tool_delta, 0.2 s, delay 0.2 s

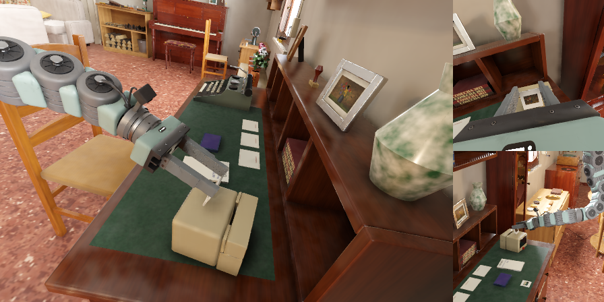R 22 267 306, 89 38 -27, -29 0 -96, 49. Camera 435, 9 55 83, 99 -15 0

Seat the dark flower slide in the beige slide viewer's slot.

R509504528500538501497
